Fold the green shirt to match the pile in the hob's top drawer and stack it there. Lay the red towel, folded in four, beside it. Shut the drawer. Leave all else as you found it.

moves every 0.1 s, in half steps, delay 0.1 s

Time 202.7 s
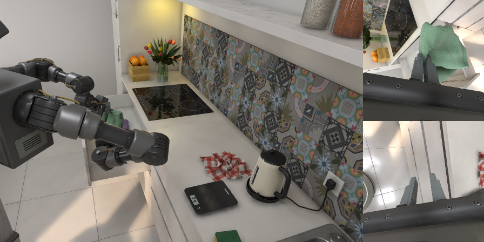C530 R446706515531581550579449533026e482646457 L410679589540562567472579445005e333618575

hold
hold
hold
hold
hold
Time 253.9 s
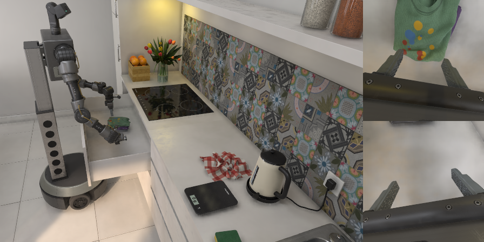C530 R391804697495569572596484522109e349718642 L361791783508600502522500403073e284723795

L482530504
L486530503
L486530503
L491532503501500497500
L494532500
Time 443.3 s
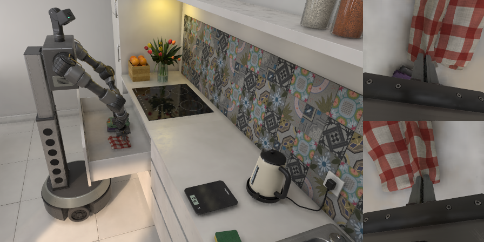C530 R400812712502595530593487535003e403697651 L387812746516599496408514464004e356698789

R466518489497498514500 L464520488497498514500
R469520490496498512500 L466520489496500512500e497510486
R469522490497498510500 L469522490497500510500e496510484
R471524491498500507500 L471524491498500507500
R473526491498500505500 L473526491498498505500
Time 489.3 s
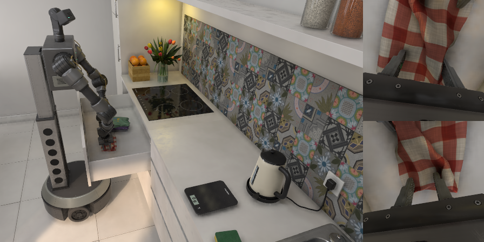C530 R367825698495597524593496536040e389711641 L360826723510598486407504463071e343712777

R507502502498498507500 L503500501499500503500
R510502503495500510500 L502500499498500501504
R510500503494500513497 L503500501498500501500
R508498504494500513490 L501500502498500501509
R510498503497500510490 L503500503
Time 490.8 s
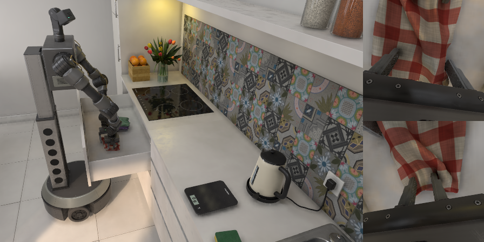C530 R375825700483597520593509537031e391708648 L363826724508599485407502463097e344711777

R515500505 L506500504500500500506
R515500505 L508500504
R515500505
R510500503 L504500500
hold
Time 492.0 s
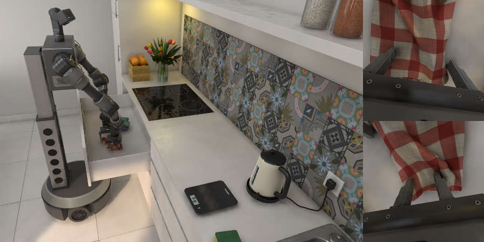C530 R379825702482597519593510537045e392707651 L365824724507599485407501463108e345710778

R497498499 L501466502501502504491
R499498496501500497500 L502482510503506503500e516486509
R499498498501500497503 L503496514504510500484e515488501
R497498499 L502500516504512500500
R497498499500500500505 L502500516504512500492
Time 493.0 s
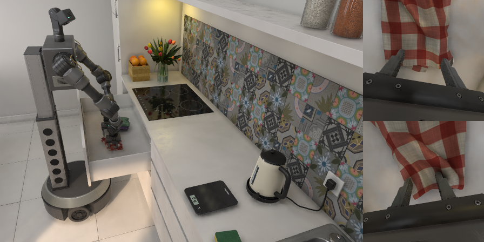C530 R378824701486597520593505537048e393707648 L366818730504599490402502478075e351705782

R502502499502500495500 L502500518506522498493
R499502498502500495500 L502500516506522498500
R498502501502500495500 L504498516505524496493
R500502500502500493500 L502498516503528497500
R500502500502500493500 L502500518505530496495
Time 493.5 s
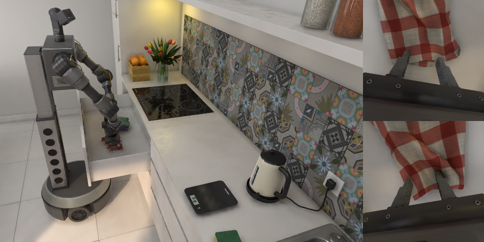C530 R378825701491597522593501537048e392708646 L367817734505600494400505496054e353703782

R500502500502500493500 L502500518504532494500e503494508
R500502500 L503500514502526495500e497498510
R498502501501500497500 L501500508501516497500e496500508
Le499502503
R500500500
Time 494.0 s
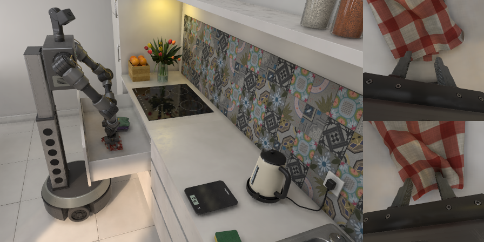C530 R378825701495597523593496537048e391709645 L367817738507600495402508519049e354702784

hold
hold
hold
L496506501499500498504
L495512504e485512506
L492516507500500496500
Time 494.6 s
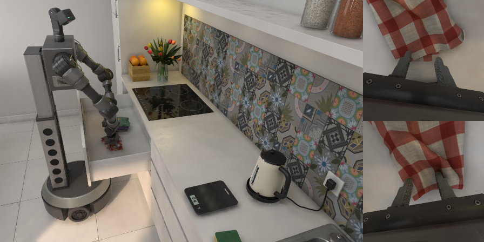C530 R378825701495597524593496537048e392709645 L367818738507600495402508519050e354702784

L494516507
L493516505500500496500
L499516503
L500514500
L502514499500500500503
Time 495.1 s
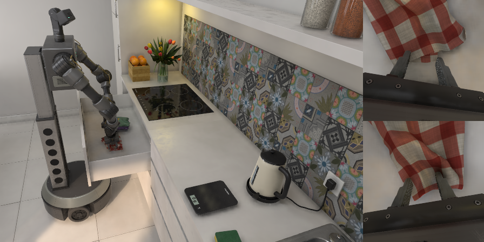C530 R378825701495597524593496537048e392709645 L366822739510599495402511519053e350705784

L500514500
L500512500e486510497
L500508496500498500495e484512497
L504504492e488510496
L503502490498496501500
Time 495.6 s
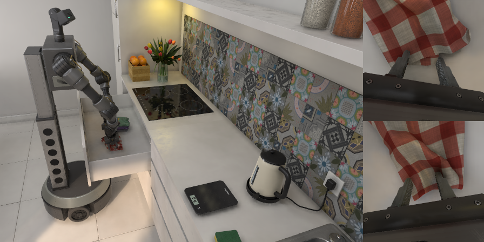C530 R378825701495597524593496537048e392709645 L366825739510599495402511518056e348707783

L505500490499496503500
L502500493501498502500
hold
hold
hold
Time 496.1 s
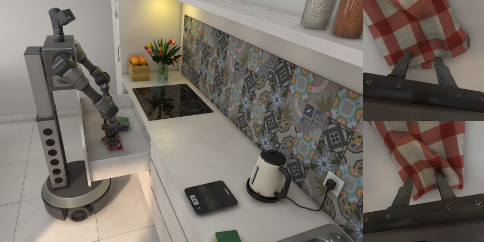C530 R378825701495597524593496537048e392709645 L366825737509599495402510517051e347708781

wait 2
L503502501
hold
L502504499
hold
L500504500
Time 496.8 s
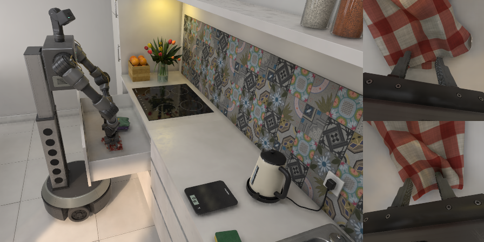C530 R378825701495597524593496537048e392709645 L367826737509599495402510517051e347708781

hold
L500504500
R500500500 L500500500
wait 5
L500502500
L500504500499500503500
hold
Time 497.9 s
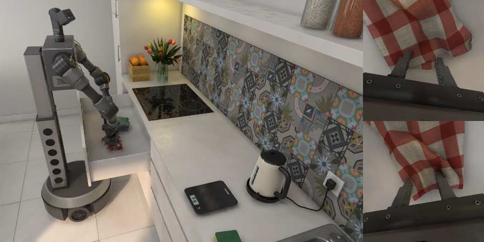C530 R378825701495597524593496537048e392709645 L367826737509599495402510517051e347709780

L500504500
L500506500
L500506500501500502500
hold
L500506500
hold
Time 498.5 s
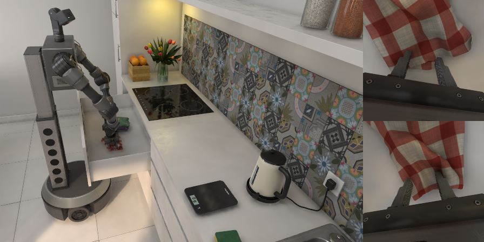C530 R378825701495597524593496537048e392709645 L367826737506600495402507517051e348709779

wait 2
L500506500501500502500
hold
L500506500501498504504
L501506502501494502500
L503504503501492502508
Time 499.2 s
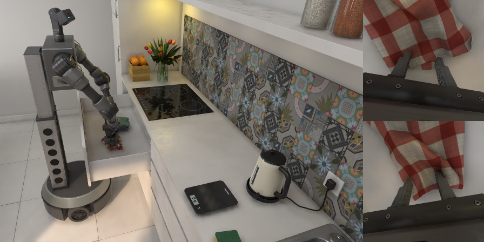C530 R378825701495597524593496537048e392709645 L367826737504600495402505516051e348709778

L503504503500490500500
L505506502502490499505
L506504504502490499500
L506504504500492500505
L506506504500492500500
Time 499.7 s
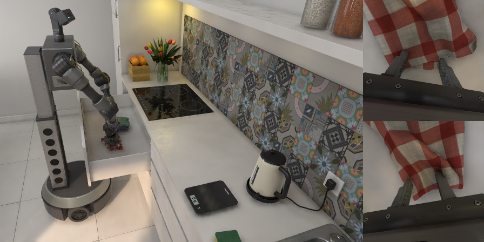C530 R378825701495597524593496537048e392709645 L368826737504600496400504509063e348709778

L506504504500492500500
hold
L503504503501496497500
hold
hold
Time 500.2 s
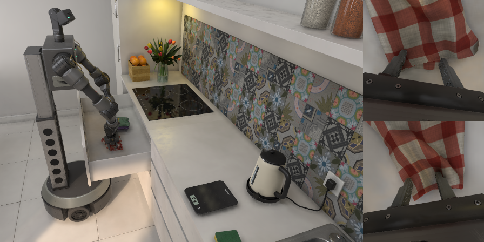C530 R378825701495597524593496537048e392709645 L369826738503600496400503504068e348709778

hold
L501502502501502497497
L500498500500504496496
L498496501500504494500
L498496501500506494490
L496496500500510496500
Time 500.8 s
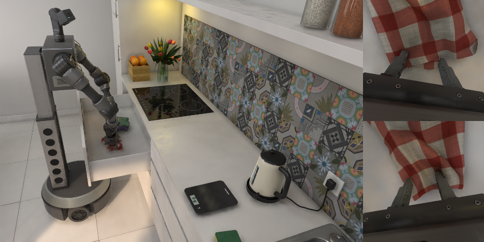C530 R378825701495597524593496537048e392709645 L369826738506600496400506506064e347709779

L493498498499516498492
L490500497499522498500
L492502496500524500500
L495502498501516502500
L499504498501506504500
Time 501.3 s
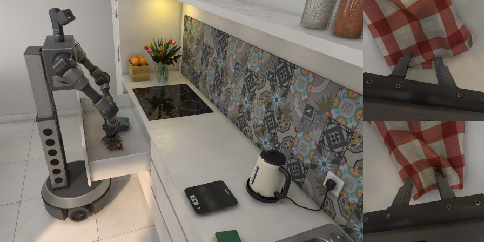C530 R378825701495597524593496537048e392709645 L367825737507600495402508519049e348708781

L500504500502500506500
L499506498500500506505
L500506500500500506500
hold
L498506501501500504497
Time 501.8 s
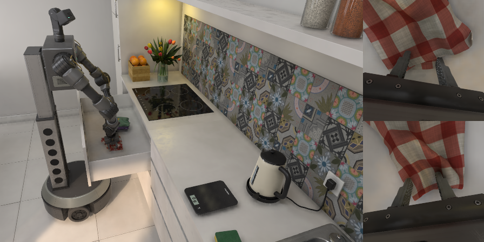C530 R378825701495597524593496537048e392709645 L367826737503600495403504522054e349708778

hold
L501506502501496502500
L503506503500492500507
L503506503500490500500
L504506505500490500512
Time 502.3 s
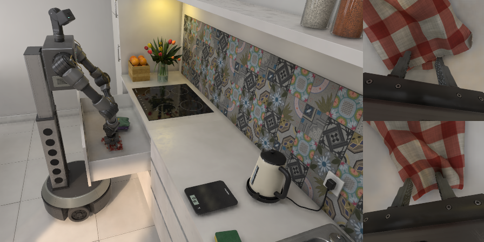C530 R378825701495597524593496537048e392709645 L367826737501600496402502520051e349708777

L506504504500490500500
L506504504501490502504
L506504504501490502500
L504504505501492502504
L504504505500492500500
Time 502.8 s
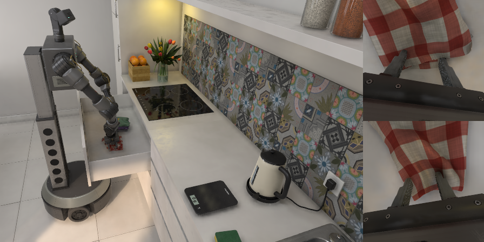C530 R378825701495597524593496537048e392709645 L368826737502600496401502512066e348709777

L504504505501492502500
hold
hold
hold
hold
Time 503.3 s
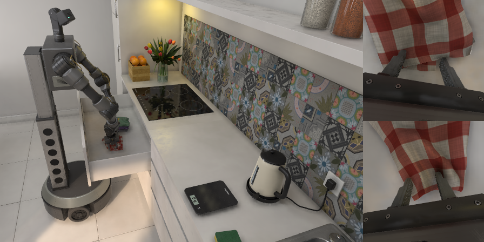C530 R378825701495597524593496537048e392709645 L369826738502600496400502508070e348709777

hold
L500494504
L500484504
L501468502500500500500
L500460500500498500490e516478531
L499466498500494500492
L499480498498488501488
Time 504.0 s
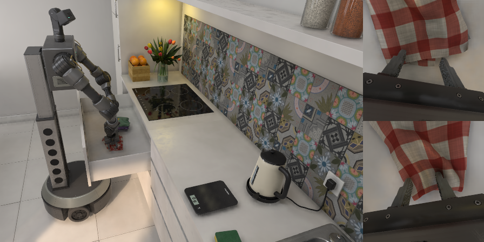C530 R378825701495597524593496537048e392709645 L369821738502600496400502508070e350706781

L497490497498486501500
L494492496498484501496
L493494494498484501500
L491494493498482501496
L490494491498482501500
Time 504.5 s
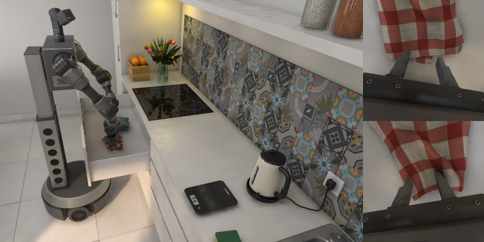C530 R378825701495597524593496537048e392709645 L368818737502600495400502496054e349706784

L487496488498484501496
L486496486498484501500
L484496487498484501496
L484496485498484501500
L481498484498484501497
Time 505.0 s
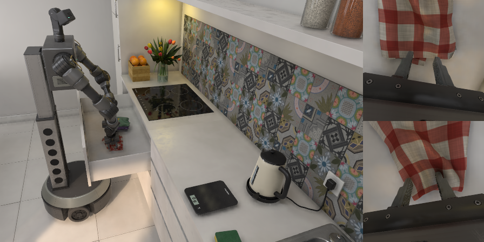C530 R378825701495597524593496537048e392709645 L366816735502600494402501482042e346707786

L480498482498484501500
L479498482498484501496
L480498482498484501500
L481500484498486501496
L484500485498490501500
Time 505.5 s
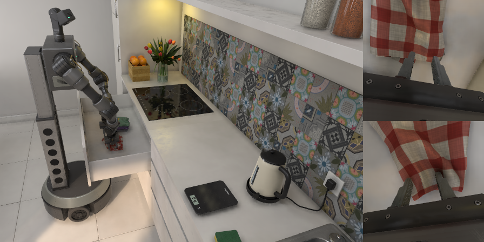C530 R378825701495597524593496537048e392709645 L361816730503600493405500469035e342710786

L487500488500492500500
hold
hold
L500500500
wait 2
L503508497501500497504
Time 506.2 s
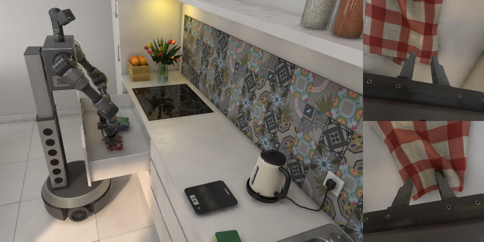C530 R378825701495597524593496537048e392709645 L358816728503600492407500463031e340712785

L506518493503502497509
L507522491505502496500
L508522493505502496504
L508522493503502497500
L506522493503502497500
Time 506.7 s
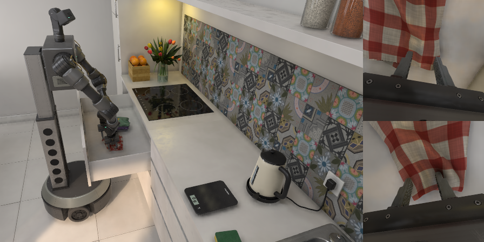C530 R378825701495597524593496537048e392709645 L360820727506600495407504464044e340713781

L504518494
L501514497
L501514502502500499500
L501514502
L499512498e502500489
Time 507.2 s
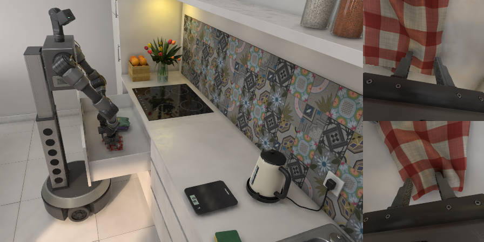C530 R378825701495597524593496537048e392709645 L361825726507600497406505465044e340714776

L499510498499500498500e504500492
L500508500
L501504502
hold
hold
hold
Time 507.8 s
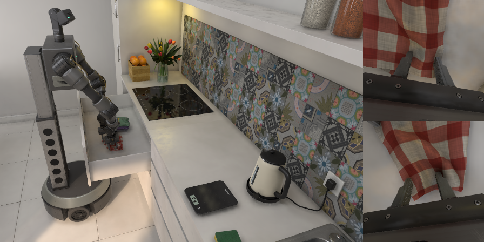C530 R378825701495597524593496537048e392709645 L361826726507600496406506465044e340714775

L503504503502500499493
L505504502501500497490
L508504504
L508504505
L508502505501498497492
L508502505502498495490
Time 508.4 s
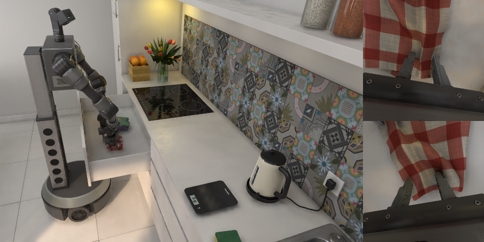C530 R378825701495597524593496537048e392709645 L361826726508600497406506465035e341714774

L508502504502500495495
L508502504501500497493
L508500504501500502500
L508500504498500505497
L507498502495500510500
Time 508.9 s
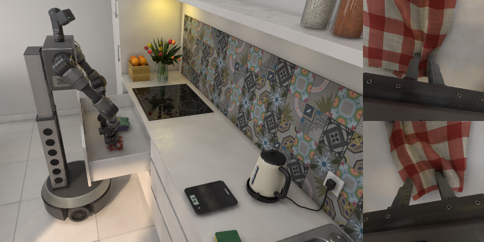C530 R378825701495597524593496537048e392709645 L363826726509600498407508465018e341714774

L505498502495500510496
L505498502496500508500
L504500500500500504497
L505500502
L504500500500500500496
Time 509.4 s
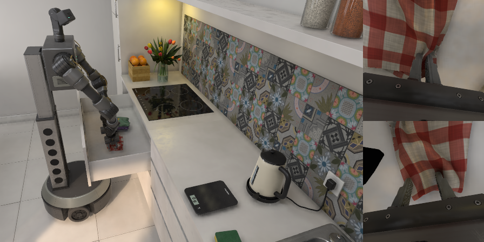C530 R378825701495597524593496537048e392709645 L364826727503600495406501465009e343713773

L505498502
L505498502499500503500
hold
hold
L500500500500500500508
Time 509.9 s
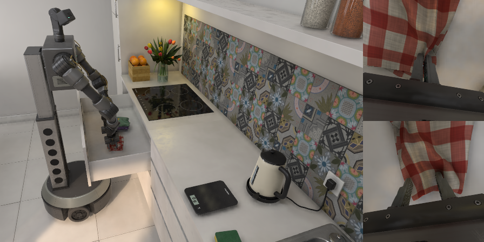C530 R378825701495597524593496537048e392709645 L365825727501600495406499465005e344713773

L500500500499500498490
hold
hold
hold
hold
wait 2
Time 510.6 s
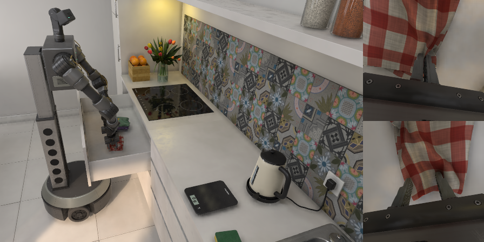C530 R378825701495597524593496537048e392709645 L365825727502600494406500465004e343713774

L504498500
L507496502
L511494502
L510494503
L512496504
L512500504
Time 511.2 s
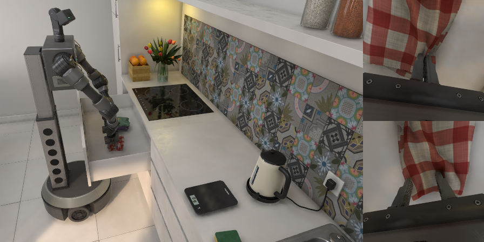C530 R378825701495597524593496537048e392709645 L367824728502600494406500465004e344712774

L515502505
L512504504
L510502503
hold
hold
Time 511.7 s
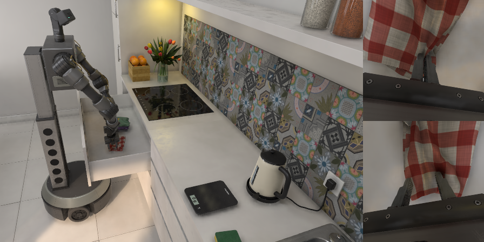C530 R378825701495597524593496537048e392709645 L370825729502600494406500465004e345712772

hold
R498498501499500503496 L498494501
R498496501499502503493 L496486500
R499496503500502504500 L496482500
R498496501500502504500 L493480498
R498496501498500505500 L495482498
